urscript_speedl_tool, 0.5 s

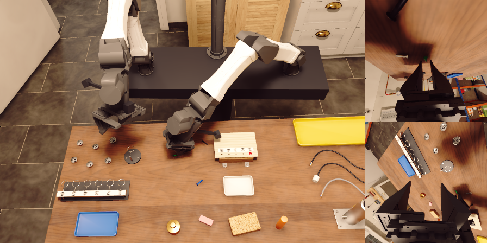R -288 797 516, -14 89 -43, 55 43 71, 75. L -82 982 514, -55 82 -18, 28 -3 -96, 20. Camera 1008, -6 83 55, 100 7 0

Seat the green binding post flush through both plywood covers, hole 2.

speedl(in_tool([0.000, 0.000, 0.000, 0.00, 0.00, 0.00]), a=5) # right
rq_move(2) # right
speedl(in_tool([0.018, -0.001, 0.016, 0.00, 0.04, -0.02]), a=5) # left
rq_move(187) # left
